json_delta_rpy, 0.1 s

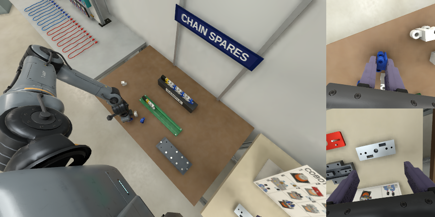R 340 -486 187, 0 0 -100, 0 100 0, 94. L 207 401 39, 0 0 -100, 48 88 0, 21. Base. Head 47 69. Camera 198 41 921, 25 27 -93, 73 -68 0

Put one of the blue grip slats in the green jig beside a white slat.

{"left": {"grip": 0.00}}
